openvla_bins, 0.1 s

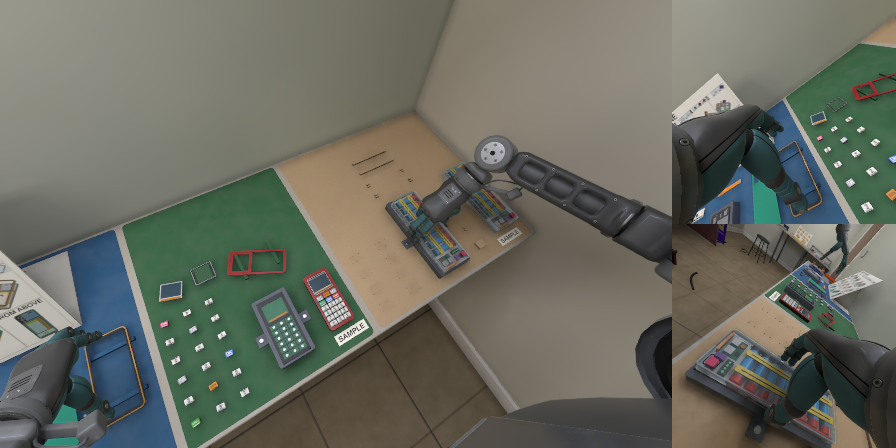R 235 8 748, -7 49 87, -86 41 -30, 76, tips 15 1 124, 24 91 125, 6 91 126, -10 41 61. L -353 222 444, -7 49 87, 51 77 -39, 96, tips 15 12 123, 21 -106 124, 4 -106 125, -13 -107 122. Base. Camera 1499, 7 -49 -87

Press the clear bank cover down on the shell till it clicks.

128 128 127 128 128 128 234 128 125 128 128 132 128 128 131 128 128 128 128 128 128 128 128 128 128 255 128 128 128 128 128 128 128 128 128 128 128 128 128 128 128
